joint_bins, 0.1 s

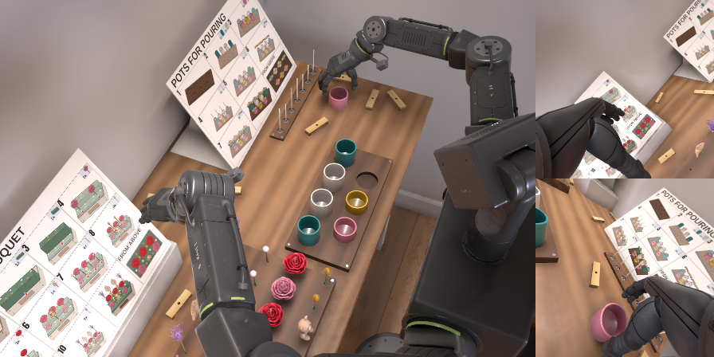R joints 72 84 -86 69 126 -53 -60, 472 -557 858, 0 0 -100, 87 50 0, 67, tips 13 -1 104, 20 79 105, 5 79 105, -8 34 55, -18 33 50. L joints 139 36 -120 101 100 -61 52, 541 118 1132, 0 0 -100, -99 17 0, 81, tips 13 10 103, 18 -89 104, 3 -90 105, -11 -90 102, -24 -88 86. Torso joints 658. Base. Camera 148 532 1993, 27 -53 -81, -91 -41 -4

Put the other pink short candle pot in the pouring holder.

126 128 127 130 128 132 127 212 128 128 128 128 128 128 128 128 128 128 128 128 128 128 128 128 128 128 128 128 128 128 255 128 128 128 128 128 128 128 128 128 128 128 128 128 128 128 128 128 128 128
